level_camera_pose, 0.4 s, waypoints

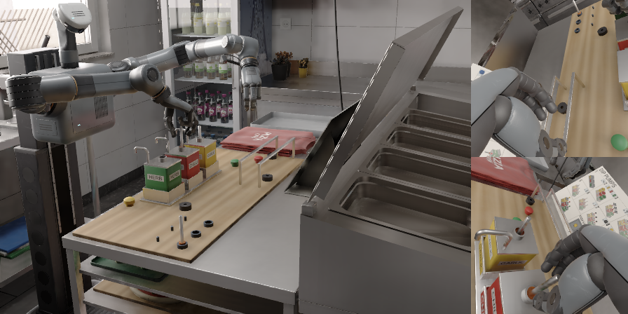R -187 449 1669, 1 100 3, 91 -2 41, 30, tips 17 24 124, 26 70 126, 6 71 125, -13 40 64. L 38 408 1868, -1 100 0, -16 0 99, 36, tips 17 -21 124, 26 -73 124, 6 -73 124, -13 -40 67. Base. Camera 649, -1 31 95, 100 2 0
R453612667501600503591498541030t500500500i500500500m500500500r500500500 L509602717499600500484500599036t500500500i500500500m500500500r500500500 B500500500

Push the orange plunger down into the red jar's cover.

R453612667501600503591498541036t500496500i500504499m500503500r500500502 L509602717499600501484499599036i500499501
